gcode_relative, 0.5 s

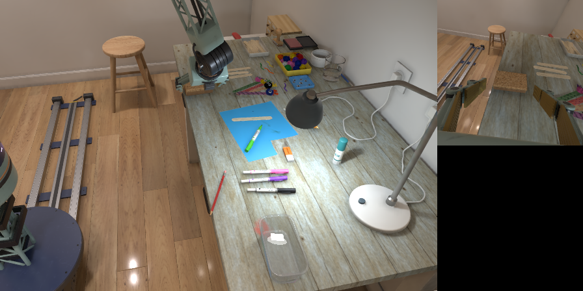R 801 265 56, -4 70 -71, 100 5 0, 136. Camera 657 -858 766, 14 73 -67, 98 -19 0

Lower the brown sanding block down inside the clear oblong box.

G91 G1 X0.4 Y6.1 Z-23.3
